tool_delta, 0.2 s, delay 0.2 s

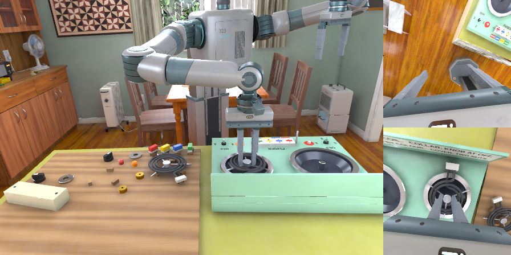R 148 415 674, 0 100 -2, -100 0 8, 27. L 573 177 1097, 0 100 0, -89 0 -46, 128. Base. Camera 507, -2 40 92, 100 5 0

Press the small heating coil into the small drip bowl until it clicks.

R498501524500499500473 L501500500500500500500 B500500500
